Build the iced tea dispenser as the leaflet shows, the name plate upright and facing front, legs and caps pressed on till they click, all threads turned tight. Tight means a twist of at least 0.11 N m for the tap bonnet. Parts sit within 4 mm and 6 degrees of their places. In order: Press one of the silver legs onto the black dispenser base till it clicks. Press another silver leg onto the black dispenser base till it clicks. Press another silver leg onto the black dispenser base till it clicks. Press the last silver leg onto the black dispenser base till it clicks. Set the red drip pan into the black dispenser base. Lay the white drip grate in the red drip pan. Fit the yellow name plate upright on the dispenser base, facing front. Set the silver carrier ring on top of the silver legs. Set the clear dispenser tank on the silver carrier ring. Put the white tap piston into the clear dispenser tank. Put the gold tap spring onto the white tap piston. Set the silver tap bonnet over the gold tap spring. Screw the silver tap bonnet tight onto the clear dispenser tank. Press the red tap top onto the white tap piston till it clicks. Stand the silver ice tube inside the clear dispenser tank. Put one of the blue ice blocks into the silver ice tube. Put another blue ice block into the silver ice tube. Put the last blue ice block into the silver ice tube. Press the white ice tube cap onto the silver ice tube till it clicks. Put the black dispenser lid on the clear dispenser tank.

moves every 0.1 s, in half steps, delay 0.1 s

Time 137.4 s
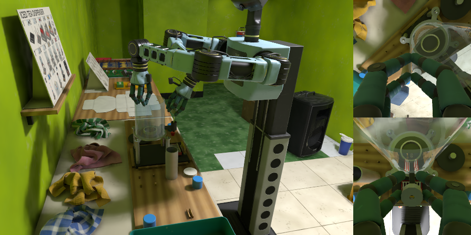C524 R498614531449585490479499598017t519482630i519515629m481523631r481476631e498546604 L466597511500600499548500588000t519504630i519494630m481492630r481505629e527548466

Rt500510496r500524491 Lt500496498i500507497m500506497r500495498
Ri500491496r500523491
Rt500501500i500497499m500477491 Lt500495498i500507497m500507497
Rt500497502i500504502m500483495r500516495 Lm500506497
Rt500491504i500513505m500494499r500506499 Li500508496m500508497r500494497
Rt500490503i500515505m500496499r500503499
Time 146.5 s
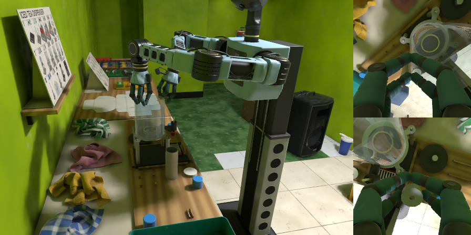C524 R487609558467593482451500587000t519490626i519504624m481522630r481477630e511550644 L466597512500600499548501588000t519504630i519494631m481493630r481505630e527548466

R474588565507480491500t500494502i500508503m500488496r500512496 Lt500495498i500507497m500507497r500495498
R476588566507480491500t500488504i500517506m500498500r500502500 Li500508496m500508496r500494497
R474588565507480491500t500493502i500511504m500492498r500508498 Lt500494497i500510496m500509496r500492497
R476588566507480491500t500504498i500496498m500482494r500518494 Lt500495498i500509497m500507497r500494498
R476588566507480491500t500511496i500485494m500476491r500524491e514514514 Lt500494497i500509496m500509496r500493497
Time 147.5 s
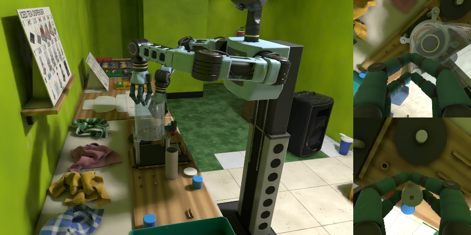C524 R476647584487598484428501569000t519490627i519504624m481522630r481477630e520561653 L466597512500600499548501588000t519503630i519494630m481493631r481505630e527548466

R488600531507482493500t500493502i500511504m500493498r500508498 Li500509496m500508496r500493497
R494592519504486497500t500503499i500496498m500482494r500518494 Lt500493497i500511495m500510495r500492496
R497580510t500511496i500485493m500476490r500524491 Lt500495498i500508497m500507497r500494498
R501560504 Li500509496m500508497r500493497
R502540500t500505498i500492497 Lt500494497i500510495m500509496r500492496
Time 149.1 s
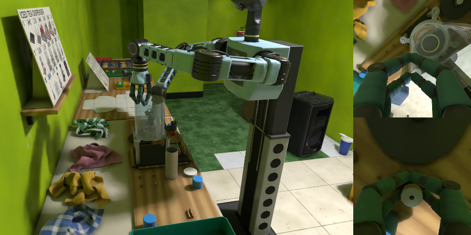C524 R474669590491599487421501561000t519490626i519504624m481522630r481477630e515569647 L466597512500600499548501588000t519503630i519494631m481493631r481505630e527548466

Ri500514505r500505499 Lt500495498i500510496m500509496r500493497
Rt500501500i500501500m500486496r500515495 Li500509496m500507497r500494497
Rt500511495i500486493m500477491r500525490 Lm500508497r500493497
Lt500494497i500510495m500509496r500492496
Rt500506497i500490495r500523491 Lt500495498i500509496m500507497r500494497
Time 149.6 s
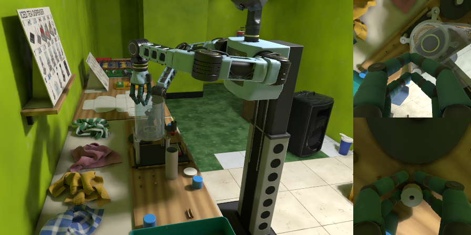C524 R474669590491599487421501561002t519489627i519507625m481522630r481477630e515569647 L466597512500600499548501588000t519503631i519493631m481493631r481505630e527548466

Rt500501500i500497499
Rt500495503i500507504m500487496r500514496 Lt500495498i500509496m500509496r500493497
Rt500488504i500516506m500497499r500503499 Lt500494497i500511495m500510496r500491496
Rt500491503i500513505m500495499r500506499 Lt500495497i500509496m500507496r500494497
Rt500501499i500498499m500485495r500516495 Lm500508497r500493497
Rt500511496i500485493m500477491r500525491 Lt500494497i500510496m500509496r500492496
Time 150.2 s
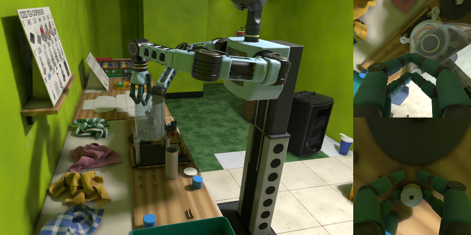C524 R474669590491599487421501561018t519481629i519516629m481523630r481476630e515569647 L466597512500600499548501588000t519504631i519494631m481493631r481505630e527548466

Rr500524491 Lt500494498i500508496m500507497r500494497
Ri500491496 Li500508497
Rt500501500i500498500m500478492r500522492
Rt500494502i500508504m500488497r500512496
Rt500488504i500517506m500498500r500502500 Li500509496m500508497r500493497
Rt500492503i500513505m500494499r500505499
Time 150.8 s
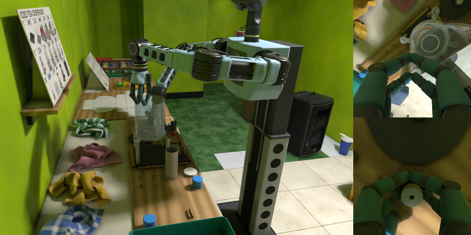C524 R474669590491599487421501561000t519489627i519505625m481523630r481477630e515569647 L466597512500600499548501588000t519503631i519493631m481493631r481505630e527548466

Rt500502499i500498499m500484495r500516495 Li500509496m500507497r500494497
Rt500511495i500484492m500476491r500525490
Rt500510496i500484493 Li500510495m500509496r500492496
Ri500491496r500523491 Li500509496m500507496r500494497
Rt500501500i500498499
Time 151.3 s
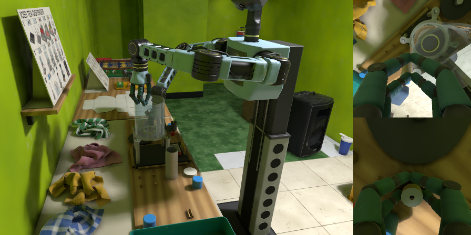C524 R474669590491599487421501561000t519490626i519503624m481522630r481477630e515569647 L466597512500600499548501588000t519503631i519494631m481493630r481505630e527548466

Rt500496502i500505503m500485495r500515495 Li500509496m500508496r500493497
Rt500490504i500514506m500495499r500505499 Lt500494497i500511495m500510496r500492496
Ri500514505r500504499 Lt500495497i500509496m500507497r500494497
Rt500501500i500501500m500486496r500515495 Lm500508497
Rt500510495i500486493m500477491r500525490 Li500510496m500509497r500492497
Rt500510496r500524491 Lt500494498i500510496
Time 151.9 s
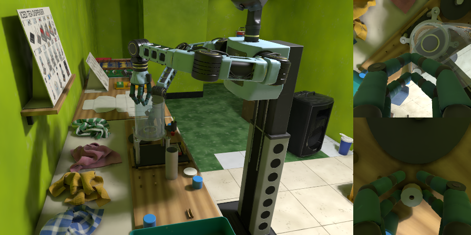C524 R474669590491599487421501561012t519484629i519512628m481523630r481477630e515569647 L466597512500600499548501588000t519504630i519494631m481493630r481505630e527548466

Ri500491496m500477491 Lt500495498i500509496m500508496r500493497
Rt500501500i500498499 Lt500494497i500510495m500509495r500492496
Rt500496502i500505503m500484495r500515495 Lt500494497i500509496m500508496r500493496
Rt500490504i500514506m500495499r500505499 Lt500495498r500494497
Ri500514505r500504499 Lt500494498i500510496r500492497
Rt500500499i500501500m500486496r500515496 Li500510496
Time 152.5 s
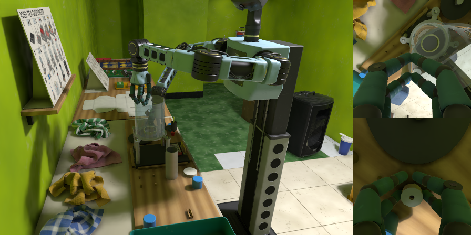C524 R474669590491599487421501561011t519484629i519511628m481523630r481476630e515569647 L466597512500600499548501588000t519504631i519493631m481493630r481505630e527548466

Rt500510495i500486493m500477491r500525490 Lt500495498i500508496r500493497
Rt500510496r500524491 Lt500494497i500510495m500509496r500492496
Ri500491496 Lt500493497
Rt500501500i500497499 Lt500494497i500509496m500507497r500494497
Rt500496502i500505503m500484495r500515495 Lt500495498m500508497r500493497
Rt500490504i500514505m500495499r500505499 Lt500494497i500511495m500509496r500492496
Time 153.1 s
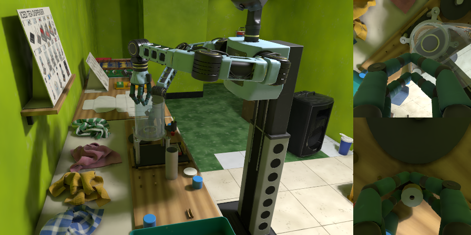C524 R474669590491599487421501561000t519490626i519504624m481523630r481477630e515569647 L466597512500600499548501588000t519503631i519493631m481493631r481505630e527548466

Ri500514505r500504499 Lt500495498i500509496m500507497r500494497
Rt500501500i500501500m500486496r500515495
Rt500510496i500486494m500477492r500525491 Li500510496m500509496r500493496
Rm500477491r500524491 Lt500493497r500492496
Ri500491495 Lt500494498i500509497m500507497r500494498
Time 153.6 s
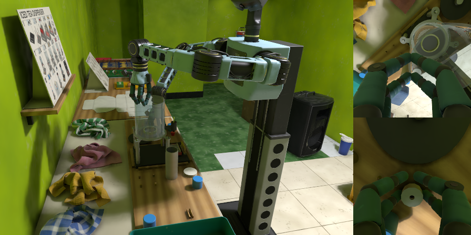C524 R474669590491599487421501561001t519489627i519506625m481523630r481477630e515569647 L466597512500600499548501588000t519503631i519494631m481493631r481505630e527548466

Rt500501500i500498499m500478492r500522492 Lt500495497i500509496m500508496r500493497
Rt500494502i500508503m500487496r500512496 Lt500494497i500510495m500509496
Rt500488504i500517506m500498500r500502500 Li500509496m500507497r500494497
Rt500491503i500513505m500495499r500504499 Li500510496m500509497r500492497
Rt500502500i500499500m500485496r500515496 Li500509496m500508497r500493497
Rt500512495i500484493m500476491r500525490 Lm500507497
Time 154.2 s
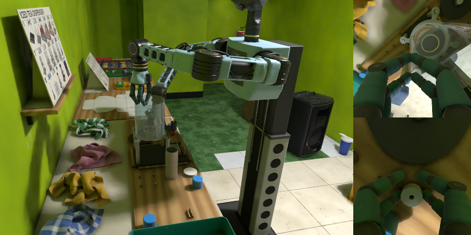C524 R474669590491599487421501561019t519481630i519516629m481523630r481476631e515569647 L466597512500600499548501588000t519503630i519494631m481493631r481505630e527548466

Lm500508496
Rt500505497i500490495m500477491 Lt500495498m500507497
Rt500501500i500497499r500523491
Rt500495503i500507503m500487496r500513496
Rt500489504i500516506m500497499r500503499 Li500510495m500509496r500492496
Rt500491503i500514505m500496499r500504499 Li500509496m500507497r500494497
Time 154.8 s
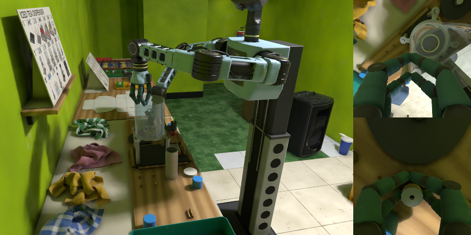C524 R474669590491599487421501561002t519488628i519506625m481523630r481477630e515569647 L466597512500600499548501588000t519503631i519493631m481493631r481505630e527548466

Rt500501500i500499500m500486496r500515496
Rt500511496i500485493m500477491r500525491 Lt500496498
Lt500495497i500510496m500509496r500492496
Ri500491496 Lt500495498i500509496m500507497r500493497
Rt500501499i500497499r500523491
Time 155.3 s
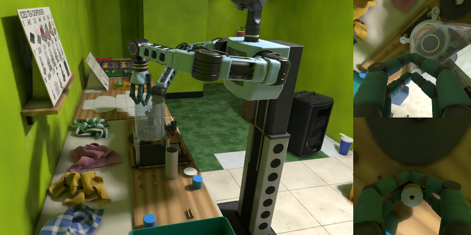C524 R474669590491599487421501561000t519491626i519504624m481522630r481477630e515569647 L466597512500600499548501588000t519503631i519494631m481493631r481505630e527548466

Rt500495502i500506503m500486496r500514495 Lt500495498i500510496m500509496r500492497
Rt500489504i500515506m500496500r500504499 Li500509496m500507497r500494497
Ri500515505r500503499
Rt500500499i500501500m500486496r500514496 Li500509496m500508496r500492496
Rt500510495i500486493m500477491r500524491 Lt500494498r500493497
Rt500511496i500484493m500477491r500524491 Lt500494498i500509496m500507497
